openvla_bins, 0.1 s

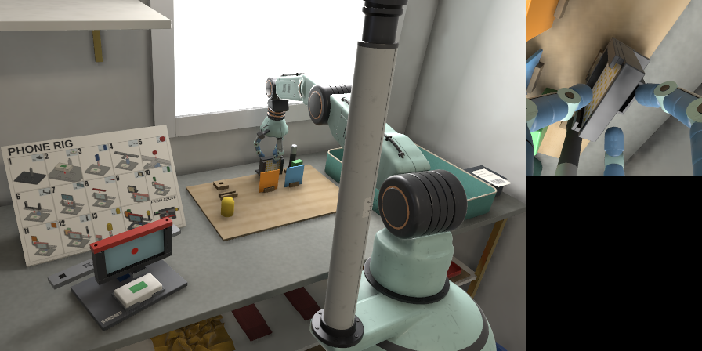R 27 -71 1537, -10 83 54, -47 -52 71, 42, tips 0 -29 147, 25 14 147, -25 14 147. Base. Camera 772, 8 -87 -48

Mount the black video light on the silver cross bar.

128 130 130 128 128 128 76 128 128 128 128 128 128 128 128 128 128 128 128
